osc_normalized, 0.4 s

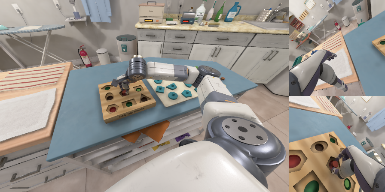R 530 -164 994, 4 1 -100, 98 21 4, 14, tips 14 27 124, 15 68 125, 7 45 63, -10 43 56, -22 41 51. L 524 219 1253, 0 0 -100, -100 0 0, 96, tips 15 12 123, 21 -106 124, 4 -106 125, -13 -107 122, -28 -104 102. Base. Camera 118 -43 1394, 58 -37 -73, -53 -84 0

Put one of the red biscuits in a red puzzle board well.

[-0.001, 0.000, 0.041, 0.000, 0.000, 0.000, 0.63, 0.000, -0.008, 0.000, 0.000, 0.000, 0.000, 0.000, -0.003, 0.036, 0.003, -0.010, 0.031, 0.000, -0.010, 0.030, 0.000, 0.000, 0.000, 0.000, 0.000, 0.000, -1.00, 0.000, 0.000, 0.000, 0.000, 0.000, 0.000, 0.000, 0.000, 0.000, 0.000, 0.000, 0.000, 0.000, 0.000, 0.000, 0.000, 0.000, 0.000]
